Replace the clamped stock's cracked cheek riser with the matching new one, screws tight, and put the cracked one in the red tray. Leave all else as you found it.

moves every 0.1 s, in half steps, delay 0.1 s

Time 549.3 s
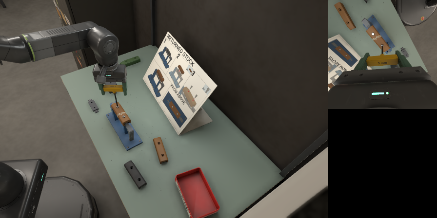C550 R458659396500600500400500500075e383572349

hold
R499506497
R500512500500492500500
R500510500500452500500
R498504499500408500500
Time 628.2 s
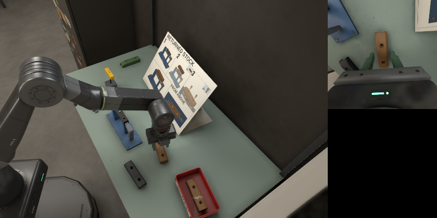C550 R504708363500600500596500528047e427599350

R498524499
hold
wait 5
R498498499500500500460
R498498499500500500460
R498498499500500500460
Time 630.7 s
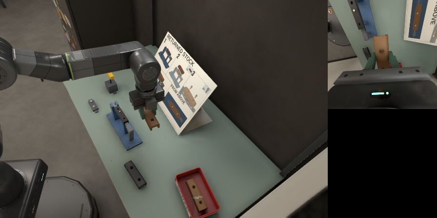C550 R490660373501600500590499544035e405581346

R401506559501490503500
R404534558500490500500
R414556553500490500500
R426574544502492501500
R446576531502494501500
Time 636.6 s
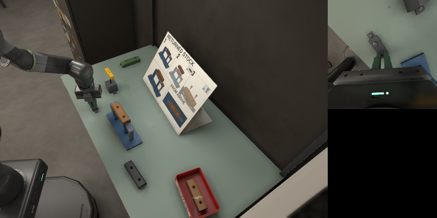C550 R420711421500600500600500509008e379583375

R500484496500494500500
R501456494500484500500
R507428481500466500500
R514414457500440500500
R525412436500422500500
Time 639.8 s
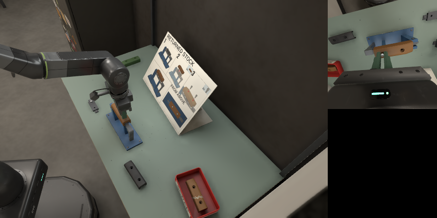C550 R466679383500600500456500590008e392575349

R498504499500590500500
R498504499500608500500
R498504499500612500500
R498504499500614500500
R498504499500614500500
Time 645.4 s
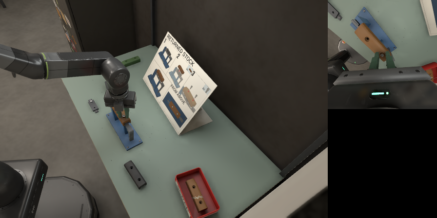C550 R466679383500600500600500505019e392576350

R499498497500384500500
R498498496500384500500
R497498498500384500500
R498498499502392501500
R498500499502432501500
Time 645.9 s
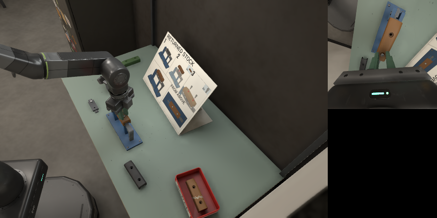C550 R466679383500600500542501591019e392576350

R499500497501476498500
R498498499
hold
R498498499500500500481
hold
hold
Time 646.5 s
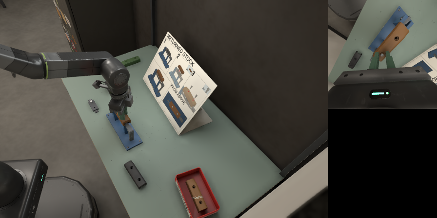C550 R466679383500600500523500597019e392576350

hold
hold
hold
R498498499500508500500
R498498499500548500500
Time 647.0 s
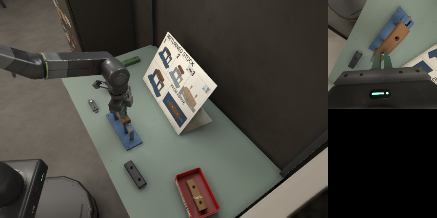C550 R466679383500600500524500597008e392576350

R498498499500592500500
R498498499501612498500
R498498499501616498500
R498498499500616500500
R498498499500616500500
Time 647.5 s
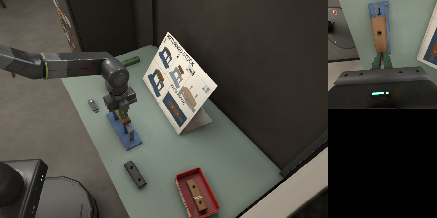C550 R466679383500600500591500542008e392575349

R498498499500616500500
R498498499500616500500
R498498499501616498500
R498498499501616498500
R498498499500616500500
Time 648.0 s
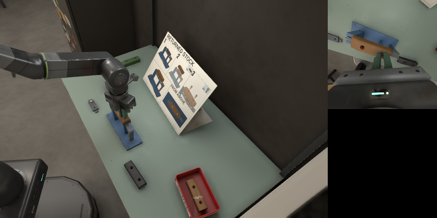C550 R466679383500600500579499439008e392576350

R498498499502616501500
R498498499501616498500
R498498499501616498500
R498498499500616500500
R498498499500616500500
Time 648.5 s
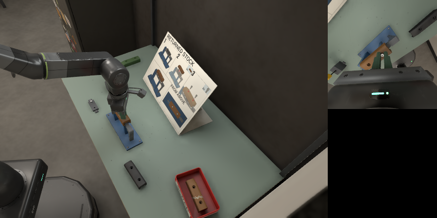C550 R466680383500600500483500401008e392575350

R498498499500616500500
R498498499501616498500
R498498499501616498500
R498498499501616498500
R500498500500616500500
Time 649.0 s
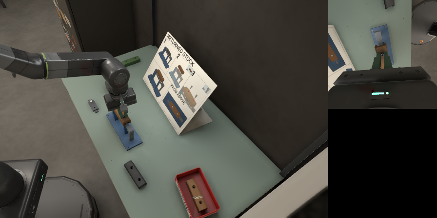C550 R466680383500600500405500470008e392576350

R500498500500616500500
R500498500501616498500
R500498500501608498500
R500498500501568498500
R498498499501524498500
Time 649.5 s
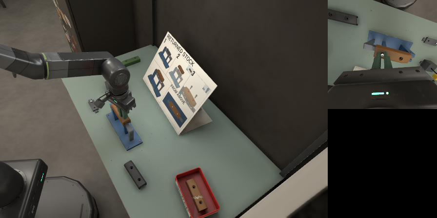C550 R466680383499600500424500566008e392576350

hold
R498498499500500500500
hold
hold
R498500499500500500514
hold
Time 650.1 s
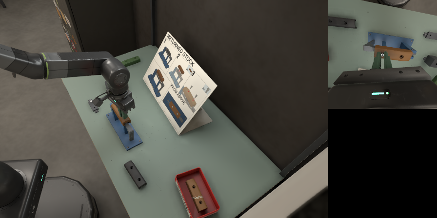C550 R466679383500600500428500569008e392576350

hold
hold
R498494499501496498500
R490472501501480498500
R475450506500460500500
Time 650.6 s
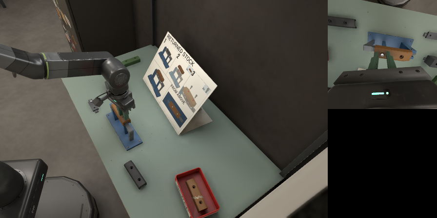C550 R466679383500600500427500568022e392576350

R443456517500432500500
R412478529500408500500
R400502538500396500500
R403516544500394500500
R411528551499394502500
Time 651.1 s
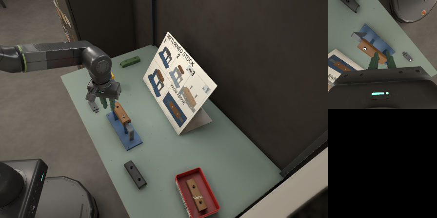C550 R449672389501600500400501507022e379570346

R415534559501396503500
R425542566501396503500
R434546570502394501500
R443550575502394501500
R449554577500396500500
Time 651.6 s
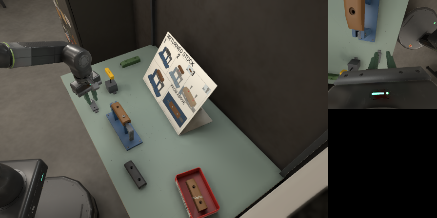C550 R427682406500600500440500420022e373571353

R458562577500396500500
R465566573502396501500
R474574559502400501500
R481576542502410501500
R490564524502442501500
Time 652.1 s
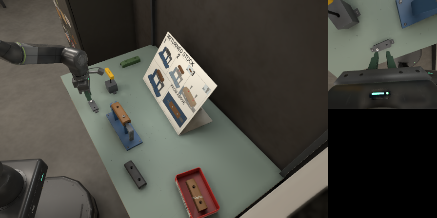C550 R417700426500600500533499406022e375579372

R496546507500476500500
R498524499500492500500
R499506497
hold
hold
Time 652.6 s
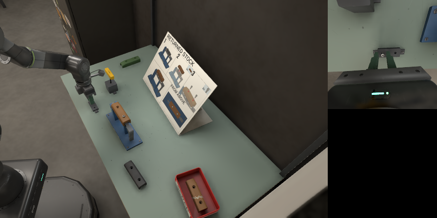C550 R415711430500600500558500418022e377584379

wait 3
R498498499500500500478
hold
hold
R501500498
hold
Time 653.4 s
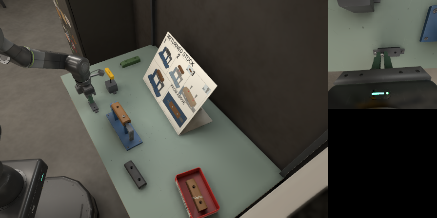C550 R415711430500600500558500418008e376584379

hold
R499484497500492500500
R500458496500476500500
R505434484501448498500
R511424467500416500500
R517424452500396500500
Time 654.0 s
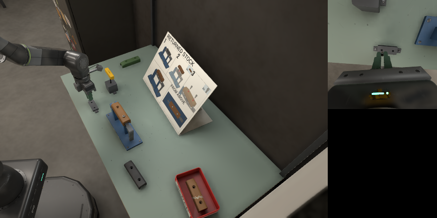C550 R416703428500600500573500432008e375581374

R524428442500390500500
R530434439500388500500
R537442436498388499500
R543448437498388499500
R551450440498388499500
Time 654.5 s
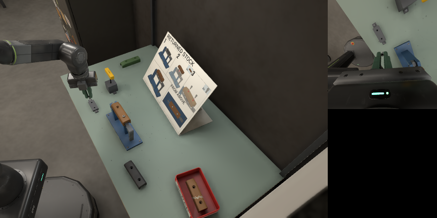C550 R423684413500600501597500526008e372572357

R561452446500388500500
R568458450500388500500
R576462460498386499500
R582468468498386499500
R585480476500390500500
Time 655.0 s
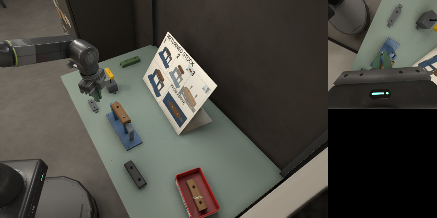C550 R440672400500600500525500597008e376570349

R581496482501396498500
R563514489501418498500
R531530495500454500500
R507530497500482500500
R498514499501494498500
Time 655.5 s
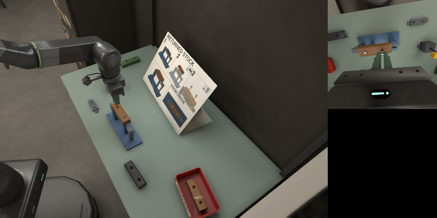C550 R458673396499600500448500585008e387574352

R497502498
hold
hold
hold
R499504497
R499508497
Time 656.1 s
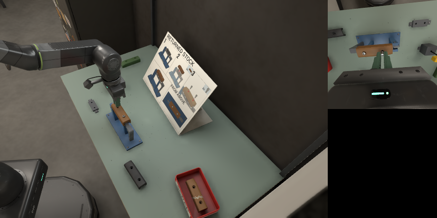C550 R458675396500600500446500584008e387575353

R498512499
R497512498
hold
hold
hold
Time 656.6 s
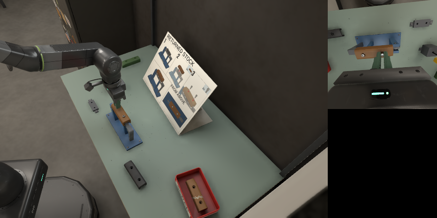C550 R458678396500600500446500584008e388575354

R499504497
R499508497500508500500
R498506499500546500500
R498502499500588500500
R499502497500610500500
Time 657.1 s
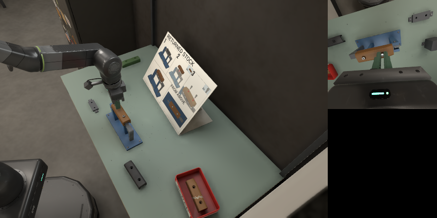C550 R458679396500600500467500594008e388575354

R499502497500614500500
R499502497500614500500
R498502499500614500500
R498502499500614500500
R498502499500614500500
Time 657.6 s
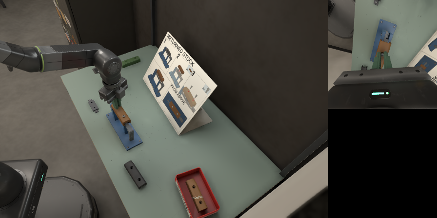C550 R458679396500600500566500575008e388575354

R498502499500614500500
R498502499500614500500
R498502499500614500500
R498502499500614500500
R498502499500614500500
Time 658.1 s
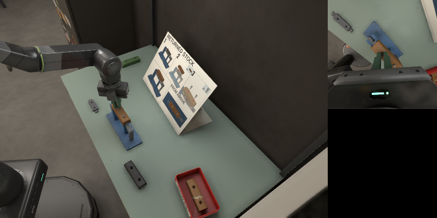C550 R458679395500600500598500480008e388575354

R498502499500614500500
R498502499500614500500
R498502499500614500500
R498502499500614500500
R498502499500614500500
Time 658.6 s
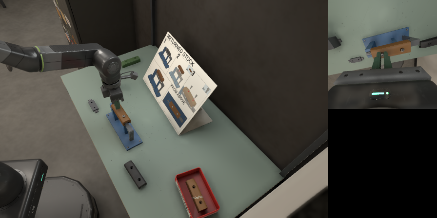C550 R458679396500600500530500405008e388575354

R498502499500614500500
R498502499500614500500
R498502499500614500500
R498502499500614500500
R498502499501614498500
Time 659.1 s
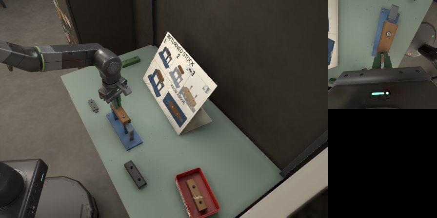C550 R458679396500600499432499427008e388576354

R498502499501614498500
R498502499500614500500
R498502499500614500500
R498502499500614500500
R498502499500606500500
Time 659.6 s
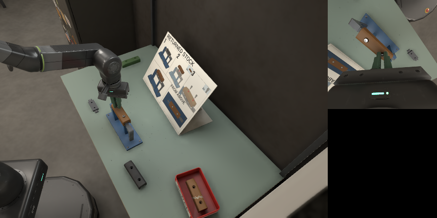C550 R458679396500600500403500524008e388576354

R498502499500566500500
R498502499500524500500
hold
hold
R498502499500500500511
hold
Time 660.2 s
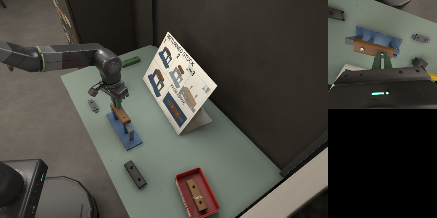C550 R458679396500600499420500560008e388576354

hold
hold
R499498497500492500500
R499498497502452501500
R499498497502410501500
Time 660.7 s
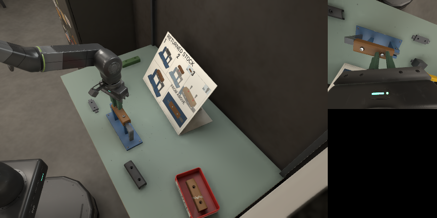C550 R458680396500600499416500554019e389576354

R498498499501388498500
R498498499501384498500
R497498498500384500500
R498498496500384500500
R499498497500384500500
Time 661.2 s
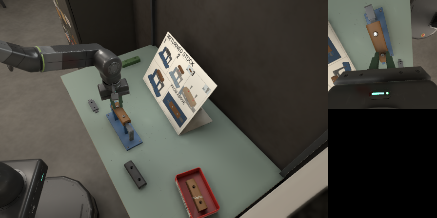C550 R458680396500600500411500455019e388576354

R499498497500384500500
R498498499500384500500
R498498499500384500500
R498498499500384500500
R498498496500384500500
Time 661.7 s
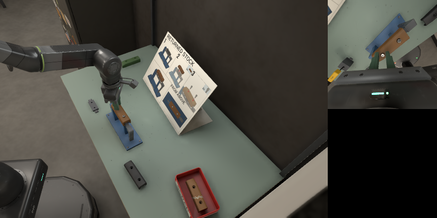C550 R458679396500600500499500400019e388575354

R498498496500384500500
R499498497500384500500
R498498499500384500500
R498498499500384500500
R498498499500384500500
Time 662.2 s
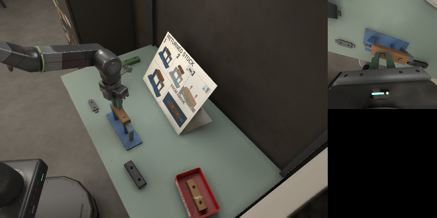C550 R458679396500600500588500453019e388575354

R499500497500384500500
R498500496500384500500
R498498496500384500500
R498498499501384498500
R498498499501384498500
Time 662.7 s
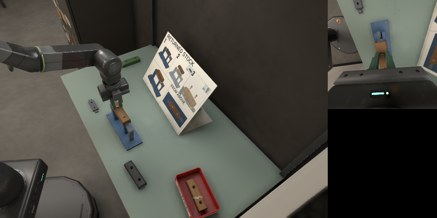C550 R458679396500600500582500557019e388576354

R499498497500384500500
R499498497500392500500
R498498499500432500500
R497498498500476500500
hold
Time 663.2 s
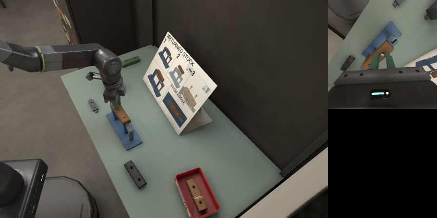C550 R458679396500600500512500599019e388576354

hold
R499498497500500500481
hold
hold
hold
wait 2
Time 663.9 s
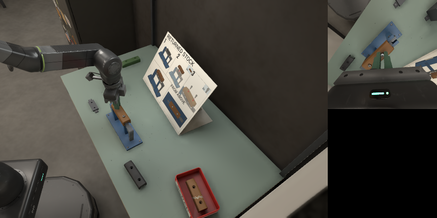C550 R458679396500600500512500599008e388576354

R498500499501508498500
R498500499501548498500
R498500499500592500500
R498500499500612500500
R498500499500616500500
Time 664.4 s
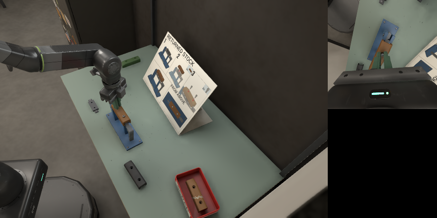C550 R458679396500600500555500583008e388575354

R498500499500616500500
R498500499502616501500
R498500499500616500500
R498500499500616500500
R498500499500616500500
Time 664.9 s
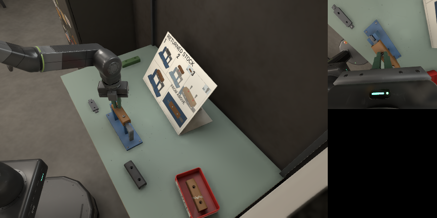C550 R458679396500600500599500490008e388575354

R498500499501616498500
R498500499501616498500
R498500499500616500500
R498500499502616501500
R498500499502616501500
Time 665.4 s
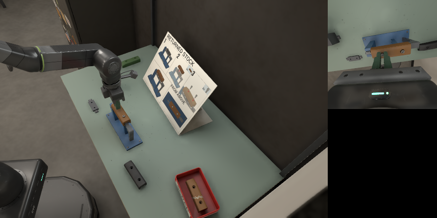C550 R458679396500600499537499407008e388575354

R498500499500616500500
R498500499500616500500
R498500499501616498500
R499500497501616498500
R499500497500616500500
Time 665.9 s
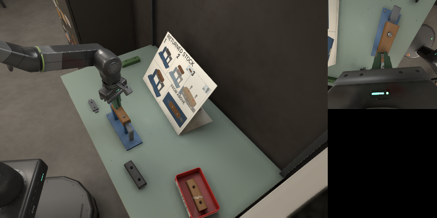C550 R458679396500600500435500424008e388576354

R498500499500616500500
R498500499500616500500
R498500499500616500500
R498500499501616498500
R498500499501608498500
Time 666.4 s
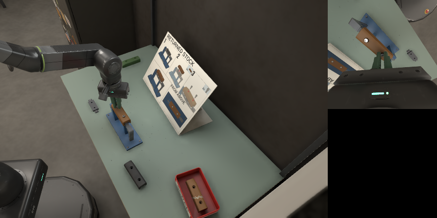C550 R458679396500600500403500523008e389576354

R498500499500568500500
R498500499500524500500
R498500499500504500500
hold
R498500499500500500514
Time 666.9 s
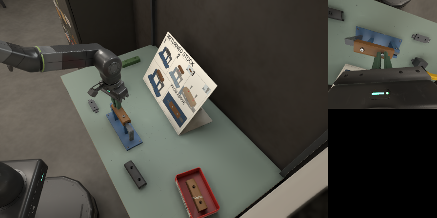C550 R458679396500600500420500560008e388576354

hold
hold
hold
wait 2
R499496497
R499484497
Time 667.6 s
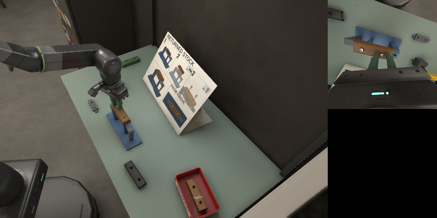C550 R458680396500600500420500560022e388576354

R499472497
R499478497
hold
R498498499
hold
R497494501500496500540
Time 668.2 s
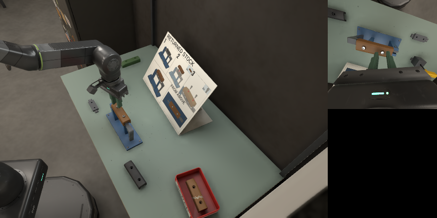C550 R458676396500600500420500560022e387575353

R495478509500480500540
R490460520500460500540
R482460545500432500540
R474470571502408501540
R470482585502398501536
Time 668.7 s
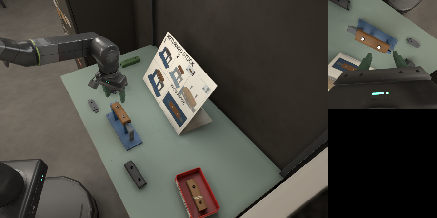C550 R456669401500600499406500534062e385574354

R470490585500396500500
R470494585500396500500
R468498584502396501500
R470502585502396501500
R470506585500398500500
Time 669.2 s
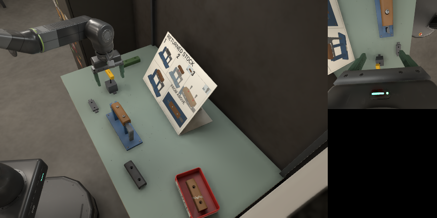C550 R448667425500600499419500441098e384578365

R470510585502398501500
R469514582502396501500
R470522580502396501500
R471532574500402500500
R482540550501424498500
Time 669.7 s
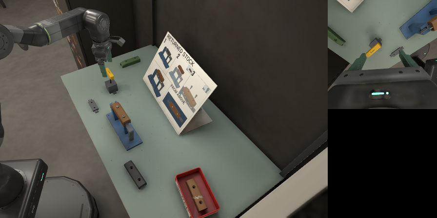C550 R440671448500600499504499400098e384587379

R490542524503452499500
R496526507502478501500
hold
hold
hold
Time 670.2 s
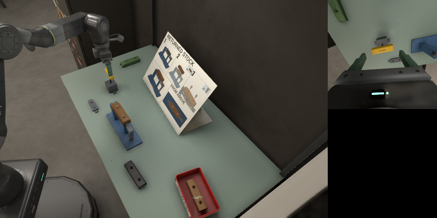C550 R437679456500600500543500410098e384591385

R499498497
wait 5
R503518499500486504500
R504540500498476508500
R504556500499482506500
R501554498500490504500
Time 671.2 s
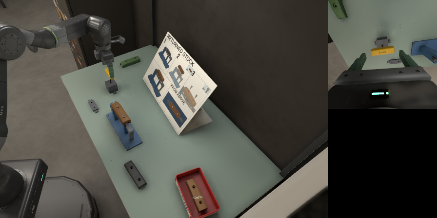C550 R438683456497600499551501414098e386594387

R498546496499496502500
R498534496
R498518496
hold
hold
